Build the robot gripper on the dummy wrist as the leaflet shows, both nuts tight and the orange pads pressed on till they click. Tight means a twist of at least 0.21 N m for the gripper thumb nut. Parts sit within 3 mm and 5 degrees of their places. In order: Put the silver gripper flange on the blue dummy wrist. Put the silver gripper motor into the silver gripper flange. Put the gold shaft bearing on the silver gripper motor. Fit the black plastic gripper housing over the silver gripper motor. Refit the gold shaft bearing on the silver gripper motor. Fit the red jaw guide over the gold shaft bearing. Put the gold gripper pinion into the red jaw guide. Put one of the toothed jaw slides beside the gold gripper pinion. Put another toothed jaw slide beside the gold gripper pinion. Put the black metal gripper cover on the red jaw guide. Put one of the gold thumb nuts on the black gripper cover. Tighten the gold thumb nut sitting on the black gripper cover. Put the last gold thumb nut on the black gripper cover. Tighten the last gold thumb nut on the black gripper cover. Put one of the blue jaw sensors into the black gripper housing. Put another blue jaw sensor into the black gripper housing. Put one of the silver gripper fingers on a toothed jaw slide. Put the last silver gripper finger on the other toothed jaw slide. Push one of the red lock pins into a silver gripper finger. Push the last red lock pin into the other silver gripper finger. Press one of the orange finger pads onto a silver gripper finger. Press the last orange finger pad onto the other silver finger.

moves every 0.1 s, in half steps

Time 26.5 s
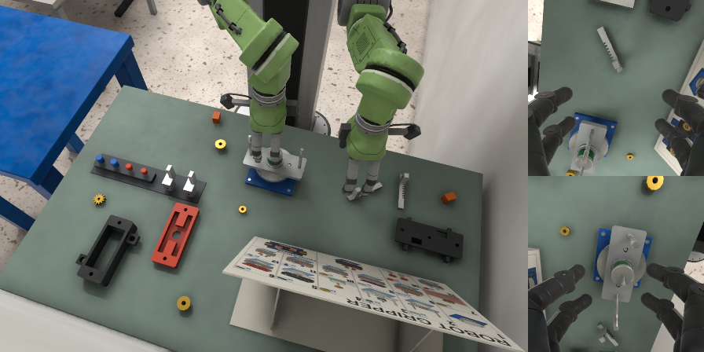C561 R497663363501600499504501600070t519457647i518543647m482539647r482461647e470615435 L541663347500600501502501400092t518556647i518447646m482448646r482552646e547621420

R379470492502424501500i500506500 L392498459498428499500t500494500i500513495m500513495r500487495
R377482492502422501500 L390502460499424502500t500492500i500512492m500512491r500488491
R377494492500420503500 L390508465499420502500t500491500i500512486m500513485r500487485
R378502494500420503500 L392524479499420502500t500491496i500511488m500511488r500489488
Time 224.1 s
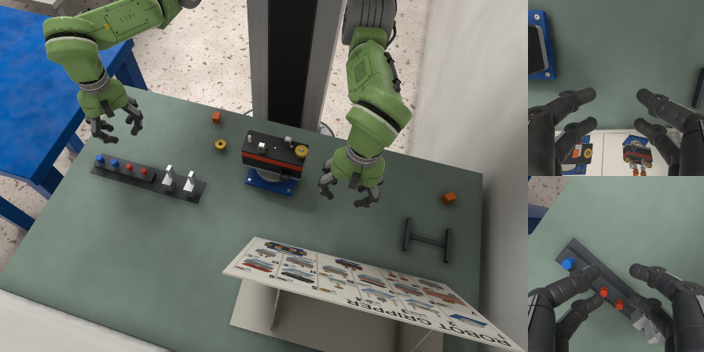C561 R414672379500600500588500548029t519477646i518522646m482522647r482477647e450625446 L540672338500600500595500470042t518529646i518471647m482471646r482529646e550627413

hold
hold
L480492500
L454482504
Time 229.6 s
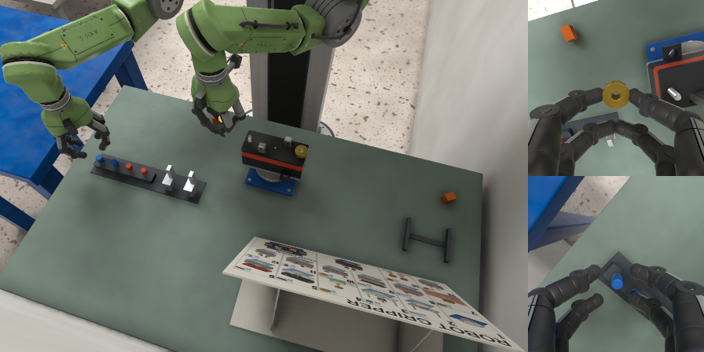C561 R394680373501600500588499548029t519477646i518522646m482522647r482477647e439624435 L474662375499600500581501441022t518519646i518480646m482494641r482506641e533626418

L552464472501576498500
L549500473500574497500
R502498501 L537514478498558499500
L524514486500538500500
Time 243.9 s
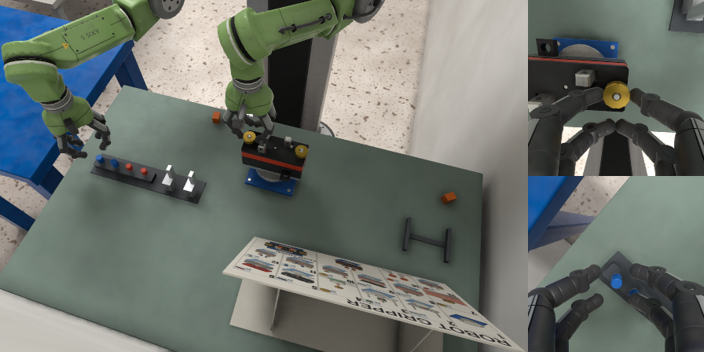C561 R394680373500600500588500548029t519477646i518522646m482522647r482477647e439624435 L490667374501600500402501517026t519521647i518479647m482492643r482507643e545619426

L484498501500386500500t500502500i500498500m500498500r500502500
L484500498499382502500t500505500i500495500m500492501r500508501
L488500493499384502500i500495499m500487502r500513502
L490500490500384500500t500502500i500497500m500487503r500514503
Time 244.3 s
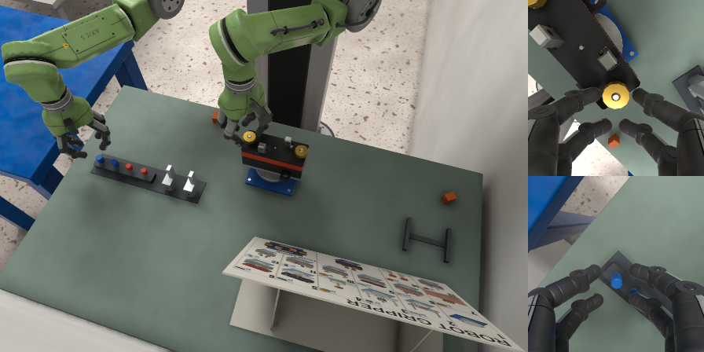C561 R394680373500600500588500548029t519477646i518522646m482522647r482477647e440624436 L486667373500600500424500435034t519525647i518475647m482486644r482514644e542623423

L493500487500382500500m500490503r500511503
L494500485500382500500t500496500i500503500m500499502r500500502
L498498483500384500500t500494500i500506500m500503501
L501498486500392500500t500494499r500495500
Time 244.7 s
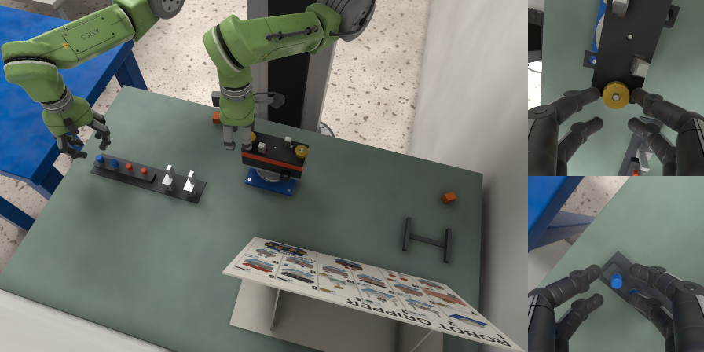C561 R394680373500600500588500548029t519477646i518522646m482522647r482477647e439624436 L485667370500600500503500400030t519523647i518476647m482479647r482521647e539626420

L503498492500434500500t500494500i500506500m500505500r500495500
L503498500500486500500t500499500i500506500m500504500
L503500510500546500500t500496499i500506498m500504499r500496499
L502500517500594500500t500490496i500514494m500511495r500488495
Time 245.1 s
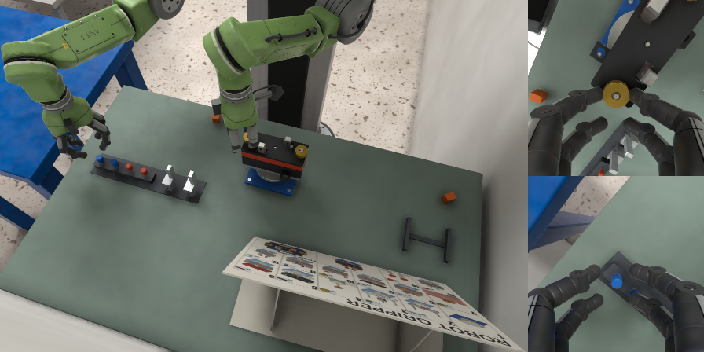C561 R394680373500600500588500548029t519477646i518522646m482522647r482477647e440624436 L485667369500600500517500402025t519520647i518480648m482484647r482516647e539626419

L505500519500614500500t500484494i500521491m500518492r500482492
L508500519500618500500t500486494i500520492m500515493r500485493
L511498516500618500500t500485494i500520492m500509496r500491496
L515498514502616501500t500486495i500519493m500506498r500493498
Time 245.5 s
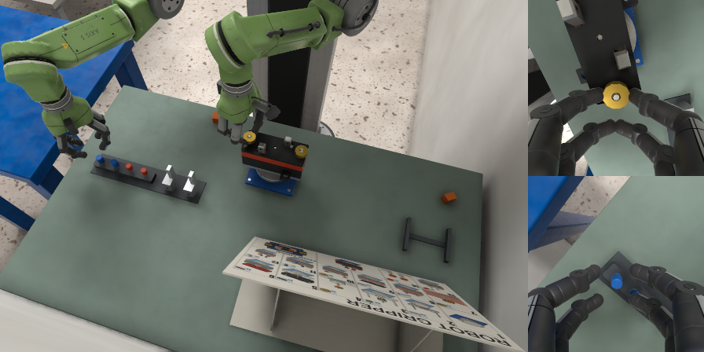C561 R394680373500600500588500548029t519477646i518522646m482522647r482477647e439624436 L486667373501600500435501424022t519519646i518480646m482494642r482506642e541623422

L517498511502616501500r500494498
L519498508499616502500t500487495
L520498503499616502500i500518494m500505498r500495498
L518498499500608500500t500491497i500513496m500504499r500496499
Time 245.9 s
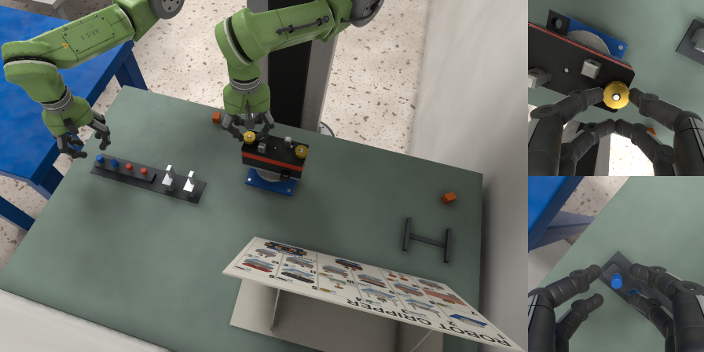C561 R394680373500600500588500548029t519477646i518522646m482522647r482477647e439624436 L489667374500600500400500503022t519519647i518480647m482493643r482506643e545620425

L513498500500568500500t500497499i500505499m500501500r500499500
L504498501500516500500t500501500i500499500m500499500r500501500
L494498501500454500500t500501500
L486498502498406499500t500501500i500498500m500498500r500502500
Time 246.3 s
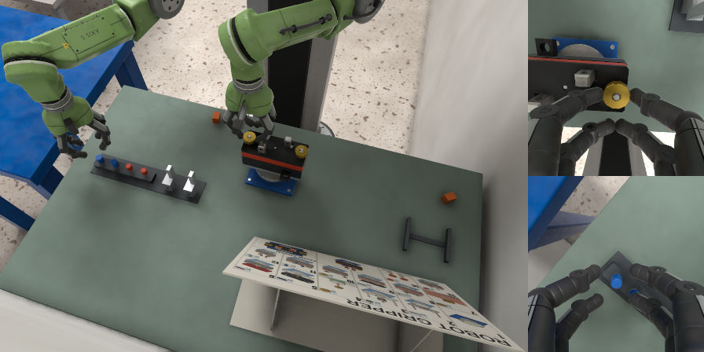C561 R394680373500600500588500548029t519477646i518522646m482522647r482477647e439624435 L490667374500600500401500517026t519521647i518479647m482492643r482507643e545619426

L484498501498386499500t500502500i500498500m500498500r500502500
L484500498500384500500t500505500i500495500m500492501r500508501
L488500493500384500500i500495499m500487502r500514502
L490500490500382500500t500502499i500497499m500487502r500514502
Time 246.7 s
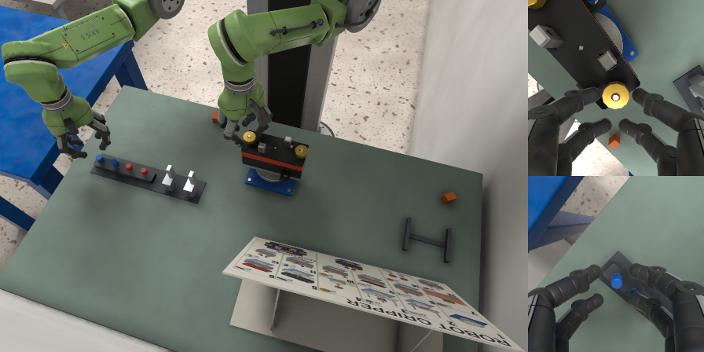C561 R394680373500600500588500548029t519477646i518522646m482522647r482477647e439624436 L486667373501600500424501435034t519525647i518475647m482486644r482514644e542623423

L491500488499382502500m500490502r500511502
L494498485499384502500t500496500i500503500m500500502r500499502
L499498484500384500500t500491500i500509500m500502501r500497501
L502500484500392500500t500491500i500510500
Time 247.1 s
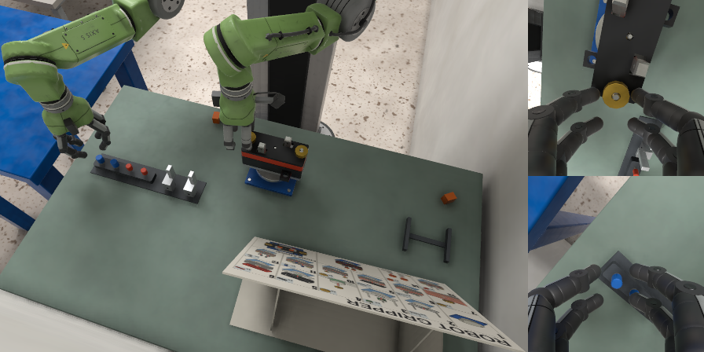C561 R394680373500600500588500548029t519477646i518522646m482522647r482477647e439624436 L485667370500600500503500400029t519522647i518476646m482479647r482520647e539626420

L502500491500434500500t500495500i500505500m500505500r500495500
L503498500500478500500t500499500i500501500m500501500r500498500
Lt500493497i500510496m500509497r500490496
Lt500486494i500519492m500516493r500483492
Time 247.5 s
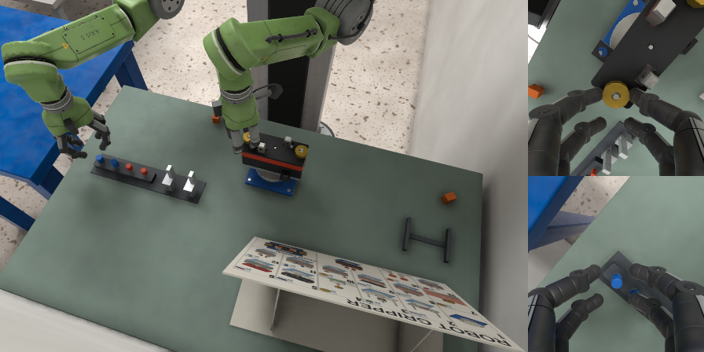C561 R394680373500600500588500548029t519477646i518522646m482522647r482477647e439624436 L485667368500600500532500405025t518520647i518479647m482483646r482516646e539627419

Lt500483493i500522491m500519492r500481491
hold
L501498506500526500500t500483493i500522491
L500498513500574500500t500484494i500522492r500492497
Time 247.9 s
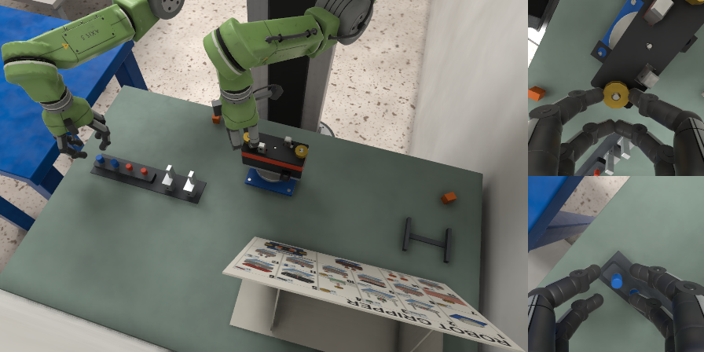C561 R394680373500600500588500548029t519477646i518522646m482522647r482477647e440624436 L485667369500600500525500403022t519519646i518480646m482493642r482505641e539627419

L504498518500606500500i500521492m500508497
L505498519500614500500
L509500517500616500500t500485494i500520492m500507497r500494497
L513500515500618500500t500486495i500520493r500494498
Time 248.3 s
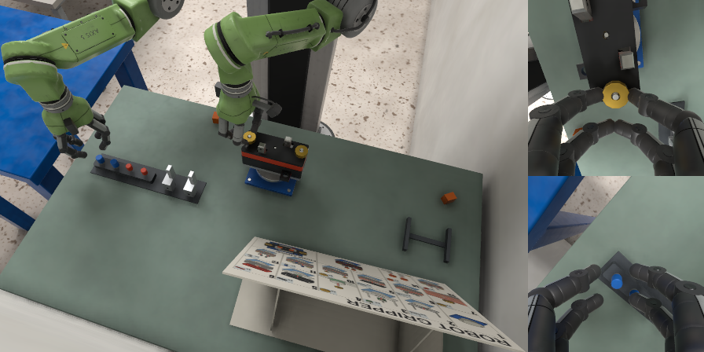C561 R394680373500600500588500548029t519477646i518522646m482522647r482477647e439624436 L485667372500600500444500417022t519518646i518480646m482493642r482505642e541624422

L517498514500618500500i500519493m500506498r500495498
L518498509500616500500t500487495i500518493m500505498r500496498
L519500505500616500500i500517494r500496498
L520500500500616500500t500488495m500504498
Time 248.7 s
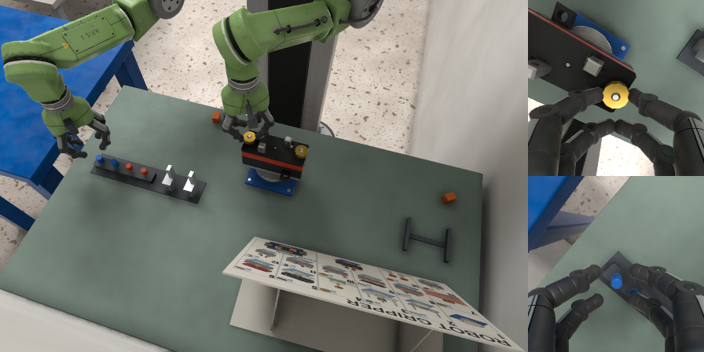C561 R394680373500600500588500548029t519477646i518522646m482522647r482477647e439624436 L489667374500600500400500492022t519519647i518480646m482493643r482505642e545621425

L517498498500590500500t500494498i500509497m500502499r500498499
L508498499500542500500t500500501i500501500m500501500r500499500
L500498500500484500500t500501500i500499500m500499500r500501500
L490498503500426500500t500501500i500498500m500498500r500502500
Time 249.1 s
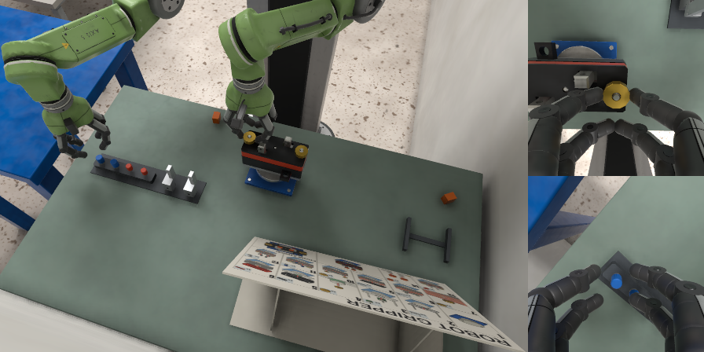C561 R394680373500600500588500548029t519477646i518522646m482522647r482477647e439624435 L490667374500600500403500525025t518521648i518479647m482492643r482506642e546619426

L484500501500394500500t500501499i500498500m500498500r500502500
L484498498500384500500t500502499i500497500m500497500r500503500
L485498496500384500500t500505500i500494500m500489502r500513503
L488500493500384500500t500504500i500495500m500487503r500515503
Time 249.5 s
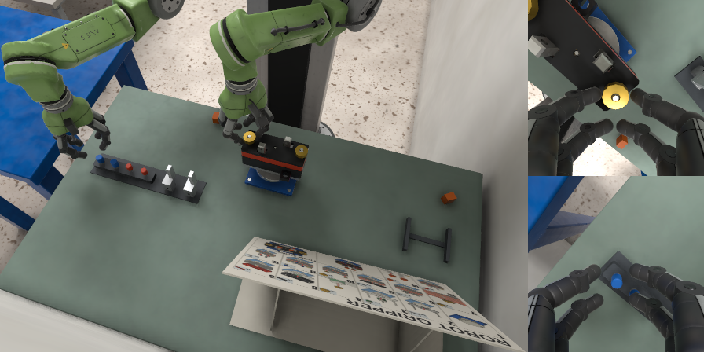C561 R394680373500600500588500548029t519477646i518522646m482522647r482477647e439624436 L486667373500600500417500444031t518523647i518476647m482488643r482510643e542622423

L491500488500382500500i500498500m500488503r500514503
L494500485500382500500i500501500m500492502
L497498485500384500500t500495500i500506500m500503501r500498501
L499498484500384500500i500511500m500504501r500497501
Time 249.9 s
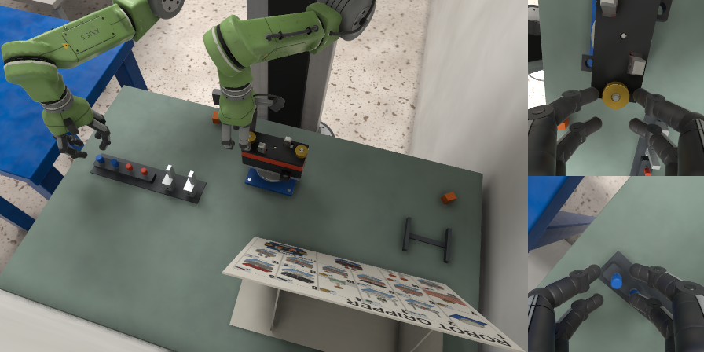C561 R394680373500600500588500548029t519477646i518522646m482522647r482477647e440624436 L485667370500600501492501400034t518525647i518475647m482477646r482523646e539626420

L503500487499410502500t500495500i500505500
L504500495499458502500t500495500i500506500m500505500r500496501
L502498504500516500500t500499500i500502499m500501499r500498500
L500498513500574500500t500494497i500511496m500509496r500492497
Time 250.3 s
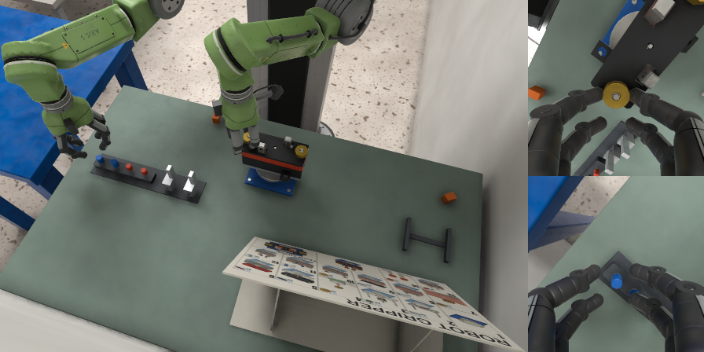C561 R394680373500600500588500548029t519477646i518522646m482522647r482477647e439624436 L485667369500600500525501403025t518521647i518479647m482483647r482518647e539627419

L504500518500608500500t500488495i500520492m500516493r500484493
L507500521500616500500t500484493i500525489m500521491r500480491
L509498517500616500500
L513498515500616500500t500483494i500525490r500490496
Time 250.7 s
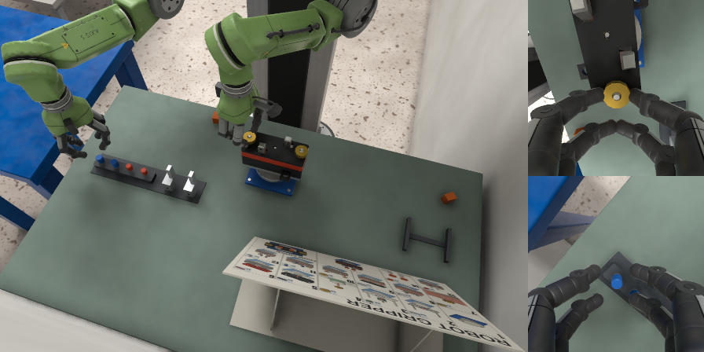C561 R394680373500600500588500548029t519477646i518522646m482522647r482477647e439624436 L485668373500600501444501417022t519519646i518481646m482495641r482507642e541624422

L517498511499616502500
L517498508499618502500
L519498505500618500500
L520500500500616500500t500485494i500523490m500508496r500492496
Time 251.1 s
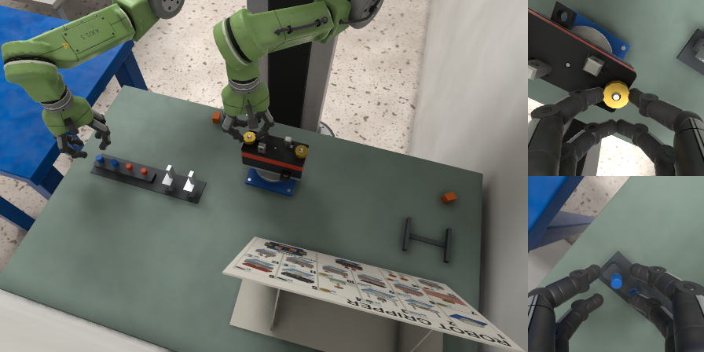C561 R394680373500600500588500548029t519477646i518522646m482522647r482477647e439624436 L489667374500600500400500492022t519519646i518481647m482495642r482506642e545621425

L516498499500590500500t500492497i500512496m500504498r500496498
L508498499500542500500t500499500i500500501m500501500r500499500
L499498502500484500500t500501500i500499500m500499500r500501500
L490498503500426500500t500501500i500498500m500499500r500502500
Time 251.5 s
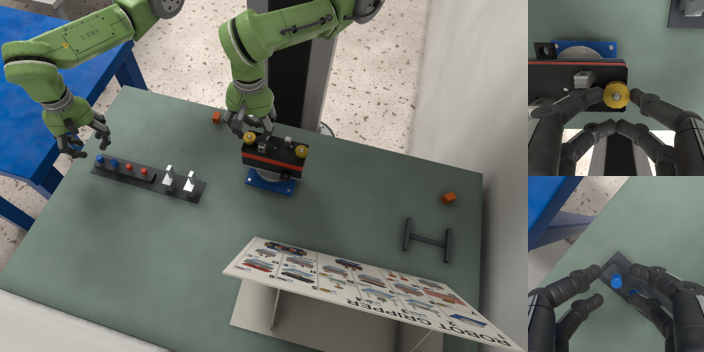C561 R394680373500600500588500548029t519477646i518522646m482522647r482477647e439624435 L490667374500600500403500525025t518521647i518479648m482494642r482508643e545619426

L486500502500394500500t500502500i500498500m500498500r500502500
L484498498498384499500t500502500i500498500m500497500r500503500
L485500496500384500500t500505499i500495499m500488502r500511502
L486500492500384500500i500497499m500486503r500513503
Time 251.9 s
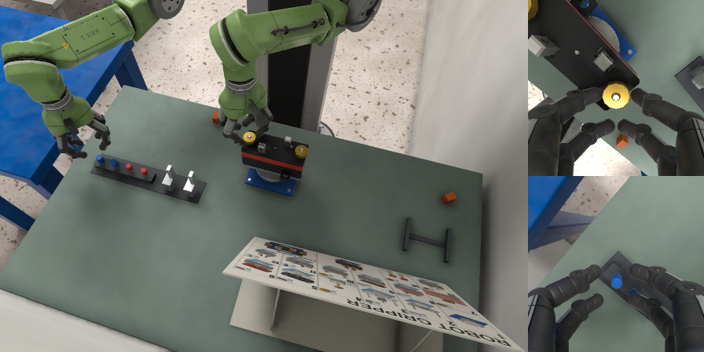C561 R394680373500600500588500548029t519477646i518522646m482522647r482477647e439624435 L486667374500600500417500444031t518524647i518477647m482490642r482512643e542623423

L491500488500382500500t500502500m500486504r500512503
L494498485500382500500r500508502
L497498485500384500500t500495500i500506500m500501501r500498501
L499500484500384500500t500490500i500510500m500503501r500497501
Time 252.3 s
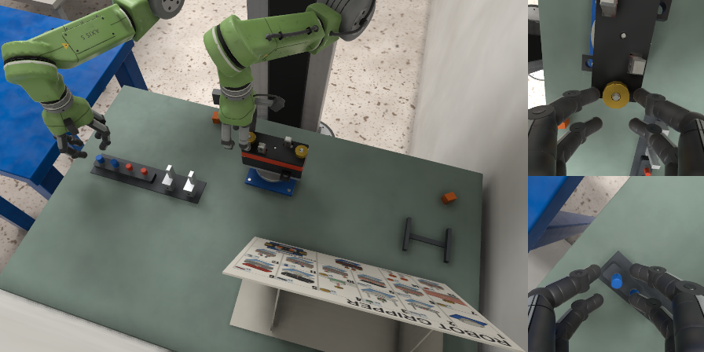C561 R394680373500600500588500548029t519477646i518522646m482522647r482477647e439624436 L485667370500600501492501400033t518525647i518476646m482477646r482523646e539626420

L503500487500410500500t500495500i500505500m500504500
L504498495500458500500i500501500m500504500r500496500
L504498505500516500500t500497499i500505499m500503499r500497499
L502500514499574502500t500490497i500514495m500511496r500488496
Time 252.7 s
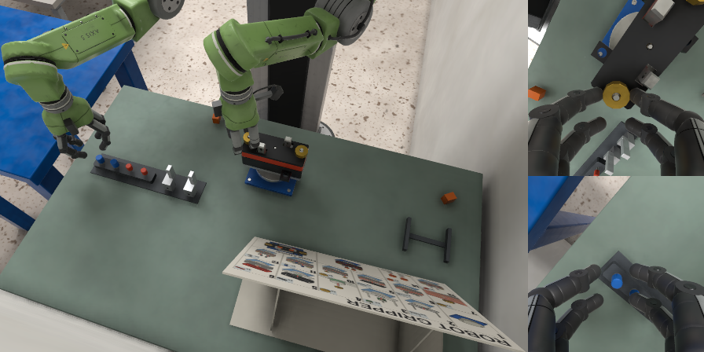C561 R394680373500600500588500548029t519477646i518522646m482522647r482477647e439624436 L485667369500600501525501403026t518521647i518479647m482482646r482518646e539627419

L501500518499606502500t500484494i500523491m500518492r500481492
L505498519500616500500t500483493i500525489m500519491r500481491
L509498517500618500500t500482493i500525490m500514494r500487494
L513498515500618500500i500524491m500509497r500492497
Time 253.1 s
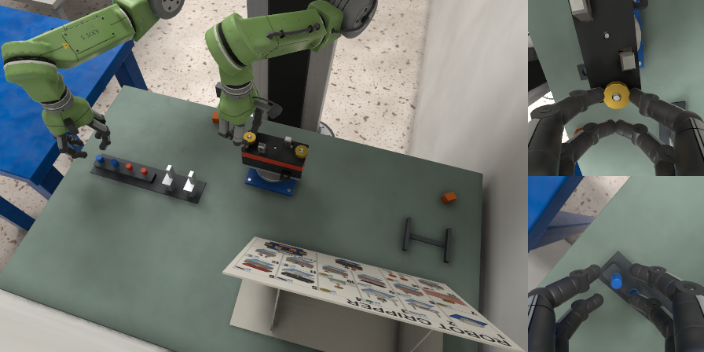C561 R394680373500600500588500548029t519477646i518522646m482522647r482477647e439624436 L485668372500600501444501417022t519519647i518481646m482494641r482506641e541624422

L516498512500616500500t500483494i500523491m500508498
L517500511500616500500t500484494m500507497r500493497
L519498505499616502500t500485494i500522491m500506497r500494497
L519498502500616500500t500486495i500520492m500505498r500495498
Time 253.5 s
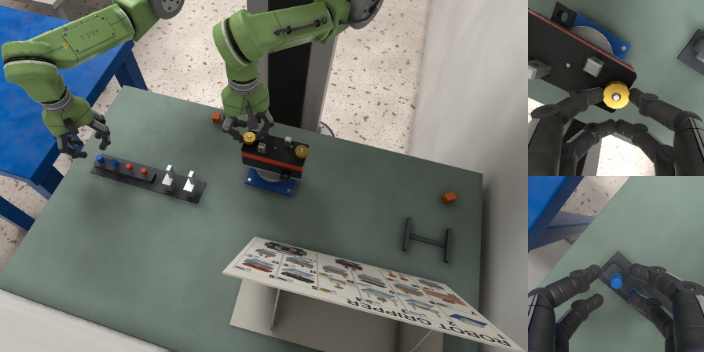C561 R394680373500600500588500548029t519477646i518522646m482522647r482477647e439624436 L489668374500600500400500492022t519519647i518481647m482494642r482506642e545621425

L516498499500590500500t500493498i500510497m500502499r500498499
L508498499500544500500t500499500i500501500m500501500r500499500
L499498502500484500500t500501500i500499500m500499500r500501500
L490498503500426500500t500501500i500499500m500498500r500501500
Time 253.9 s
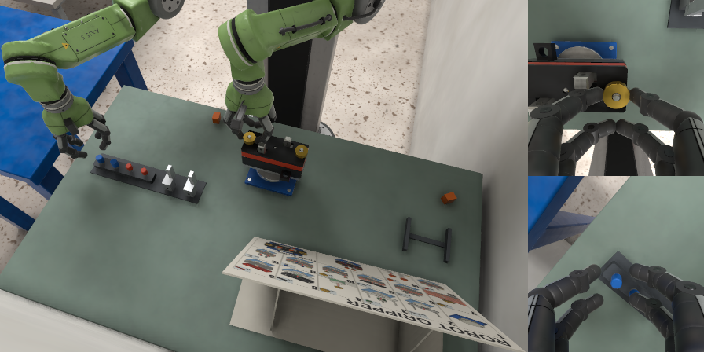C561 R394680373500600500588500548029t519477646i518522646m482522647r482477647e439624435 L490667374500600500403500525025t519521647i518479647m482493643r482507643e545619426

L486498502500392500500t500502500i500498500m500498500r500502500
L483500499500384500500t500502500i500498500m500497500r500503500
L485500496500384500500t500506499i500494499m500488502r500512502
L489498491500384500500t500504499i500496499m500486503r500514503
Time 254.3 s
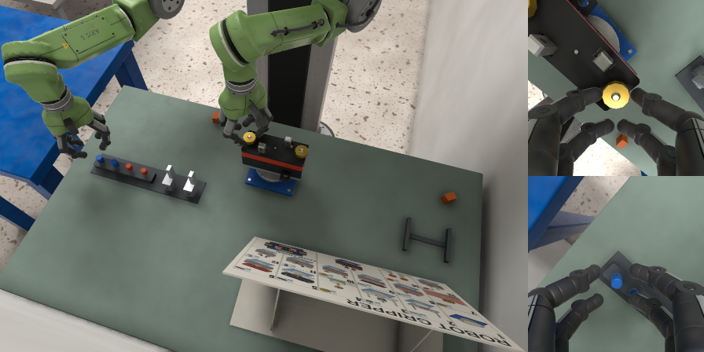C561 R394680373500600500588500548029t519477646i518522646m482522647r482477647e439624436 L486667374500600501417501444031t519524647i518477647m482489643r482511643e542623423

L491500488500384500500t500502499m500487503r500513503
L493500487500384500500i500499500m500492502r500508502
L497498485498384499500t500494500i500506500m500502501r500498501
L501498483500382500500t500490500i500511500m500503501r500497501
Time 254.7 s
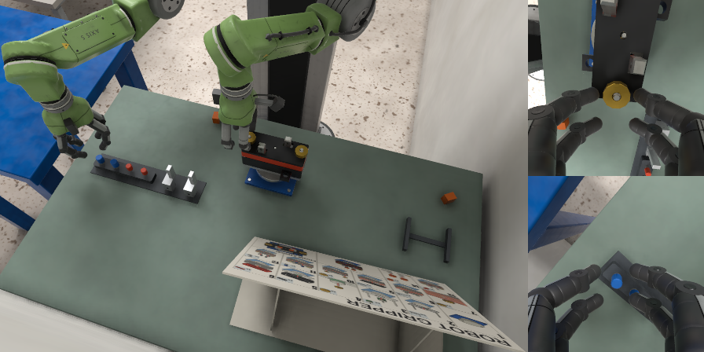C561 R394680373500600500588500548029t519477646i518522646m482522647r482477647e439624436 L485667370500600500492500400034t519525646i518474646m482477646r482523646e539626420

L503500487500410500500i500510500
L504500495500458500500t500501500i500505500m500504500r500496500
Lt500497499i500505498m500503499r500496499
Lt500491497i500514495m500512496r500488496
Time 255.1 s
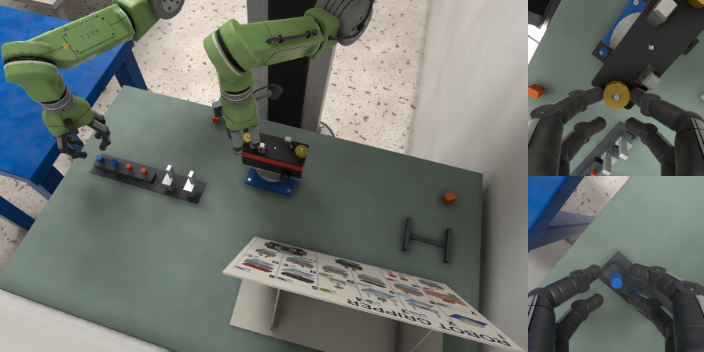C561 R394680373500600500588500548029t519477646i518522646m482522647r482477647e439624436 L485668368500600501533501405025t519521647i518480647m482482646r482518646e539627419

Lt500483494i500521491m500519492r500481492
Lt500482493i500523490m500519491r500481491
L502498501500508500500t500481493i500524490m500514494
L501498508500548500500t500483494m500509497r500491497
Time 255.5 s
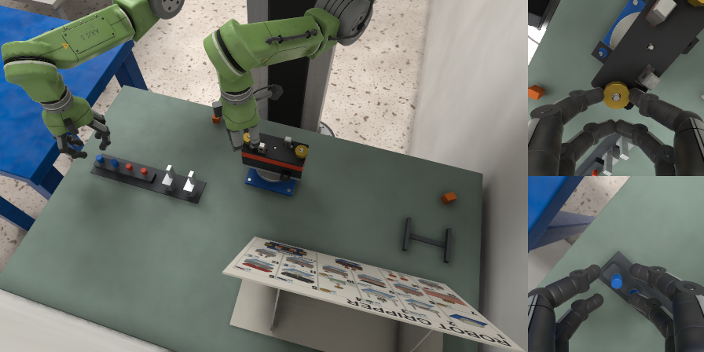C561 R394680373500600500588500548029t519477646i518522646m482522647r482477647e439624436 L485668368500600501530501405022t519519646i518481646m482494641r482506641e538627419

L501498516499594502500i500523491m500508497r500492497
L504498521499614502500t500484494i500522491m500507497r500493497
L508500519500616500500t500486494i500521492m500505497r500494497
L511500516500616500500t500487495i500519493m500504498r500496498
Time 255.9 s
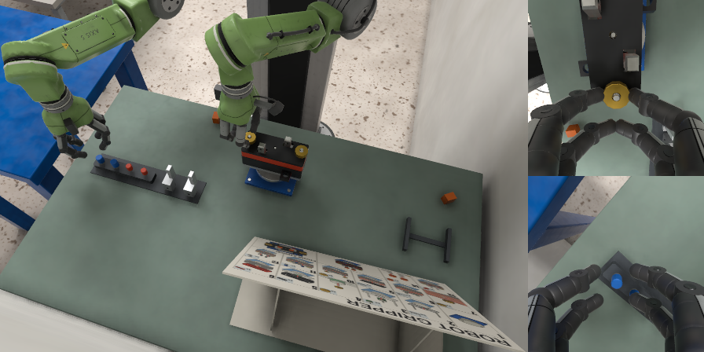C561 R394680373500600500588500548029t519477646i518522646m482522647r482477647e439624436 L485668372500600500454500411022t519519647i518481647m482494642r482506642e541625422

L515498514500618500500i500518494m500503499r500497499
L517500511500618500500t500488496i500517494m500502499r500498499
L519500508500616500500
L520498503500616500500
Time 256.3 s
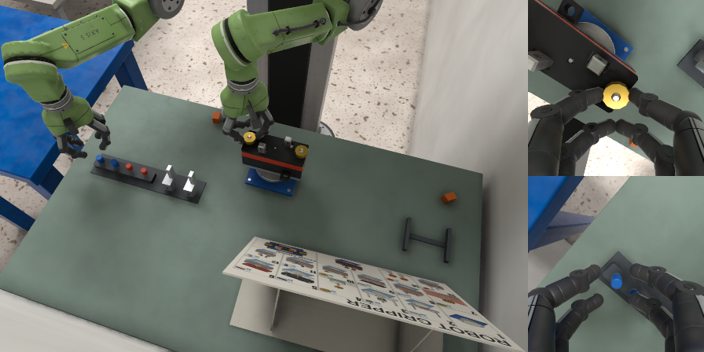C561 R394680373500600500588500548029t519477646i518522646m482522647r482477647e439624436 L488668374500600500402500481023t519519647i518480647m482494642r482507642e544621425

L518500499500608500500t500491497i500513496m500502499r500498499
L513498500500566500500t500497499i500504499m500501500r500499500
L504498501500516500500t500501500i500499500m500499500r500501500
L494498501500454500500i500499500
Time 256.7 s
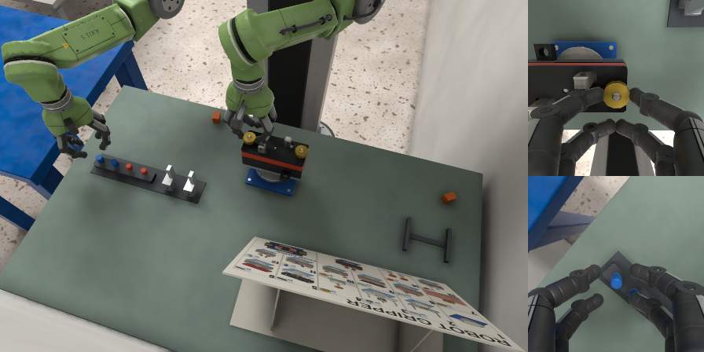C561 R394680373500600500588500548029t519477646i518522646m482522647r482477647e439624435 L490668374500600500405500531025t519520647i518480647m482493643r482507643e546619426

L488498503500406500500t500501500i500498500m500498500r500502500
L484500501500386500500t500502500i500497500m500497500r500503500
L484500498500382500500t500505499i500494499m500491501r500509501
L485498493499384502500t500506500m500487503r500513503
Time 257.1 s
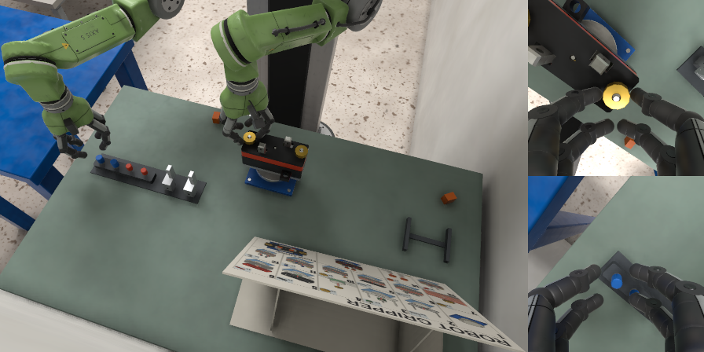C561 R394680373500600500588500548029t519477646i518522646m482522647r482477647e439624436 L487668374500600501412501453031t519523647i518476647m482490643r482511643e543623424

L489498489499384502500t500503500i500498500m500487503r500513503
L493500487500382500500m500490503r500510503
L497500485500382500500t500496500i500502501m500500502r500500502
L499500484500384500500t500494500i500508500m500503501r500497501
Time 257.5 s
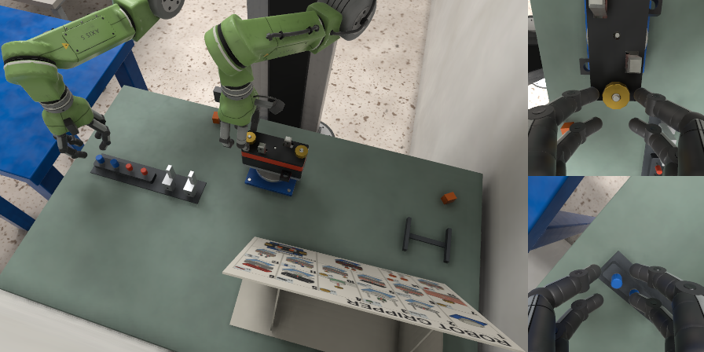C561 R394680373500600500588500548029t519477646i518522646m482522647r482477647e440624436 L485668370500600500492500400034t519525647i518475647m482478647r482522647e539627420

L501500486500392500500t500494499i500506499
L502498491500434500500t500494500i500506500m500505500r500494500
L503498500500486500500t500494500i500506500m500504500
L503498510500546500500t500496499i500506498m500505498r500495498
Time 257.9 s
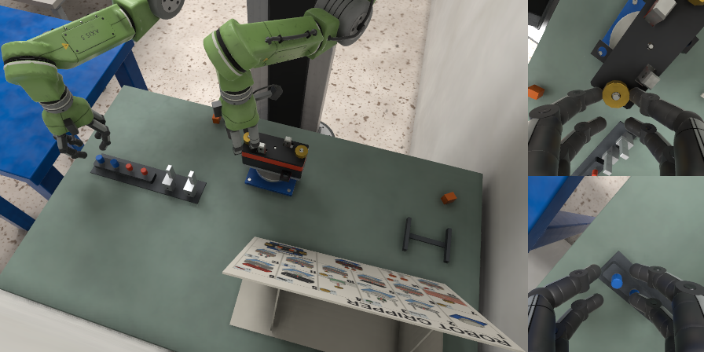C561 R394680373500600500588500548029t519477646i518522646m482522647r482477647e439624436 L485668368500600500530500405025t519520647i518479647m482483647r482517647e539627419

L502500517500594500500t500491496i500516494m500512495r500488495
L504500518500614500500t500486494i500521491m500517492r500483492
L508498519500616500500t500488494i500519492m500513494r500487494
L512498517500616500500t499486495i500521492m500509497r500491497
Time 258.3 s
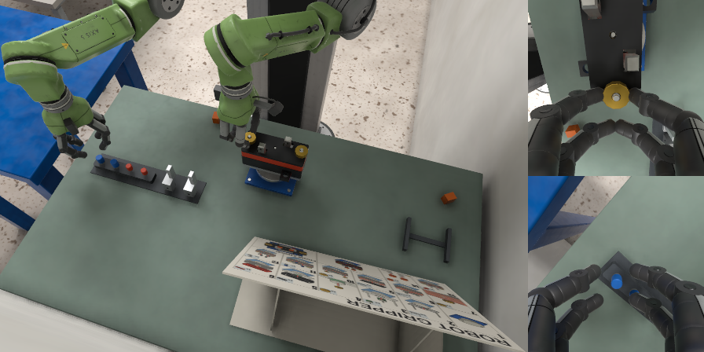C561 R394680373500600500588500548029t519477646i518522646m482522647r482477647e439624436 L485668372500600500454500411022t519519647i518481646m482494642r482506642e541625422

L515498514500618500500
L517498511500618500500t500485495i500522492m500508497r500492497
L518498506500616500500
L520498503500616500500t500486495i500520493m500507497r500493497
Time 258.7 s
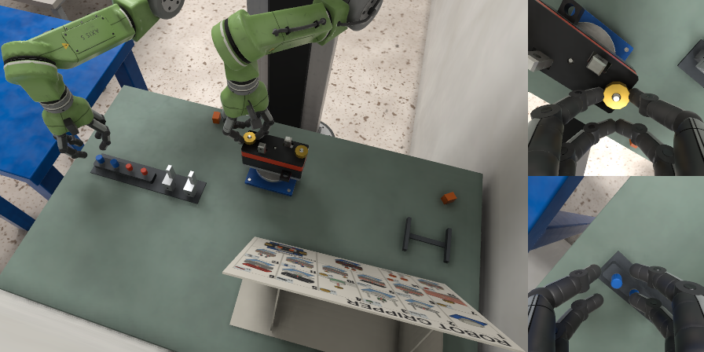C561 R394680373500600500588500548029t519477646i518522646m482522647r482477647e439624436 L488668374501600500402501481022t519519647i518481647m482494643r482506643e544622425

L518498499500608500500t500490497i500515495m500505498r500496498
L511498499500568500500t500496499i500505499m500502500r500498500
L504496501500516500500t500501500i500499500m500499500r500501500
L493498502500454500500m500499500r500501500
